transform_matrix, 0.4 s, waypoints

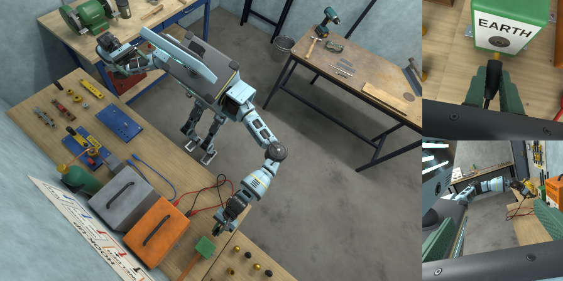R 342 -169 442, 1 100 -7, 100 -1 -7, 110. L 605 579 58, 63 3 -77, 3 -100 -1, 19. Base. Camera 728 520 1174, -39 -23 -89, -64 76 9
right matrix: 0.070 0.998 0.007 0.342 0.069 -0.012 0.998 -0.169 0.995 -0.069 -0.070 0.442; gripper: 0.110
left matrix: 0.773 0.025 0.634 0.605 0.012 -1.000 0.025 0.579 0.634 -0.012 -0.773 0.058; gripper: 0.019
base: 0.000 0.000 0.000

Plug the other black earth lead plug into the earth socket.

right matrix: 0.070 0.998 0.007 0.343 0.069 -0.012 0.998 -0.169 0.995 -0.070 -0.070 0.442
left matrix: 0.773 0.024 0.634 0.629 0.011 -1.000 0.025 0.577 0.634 -0.012 -0.773 0.058; gripper: 0.000
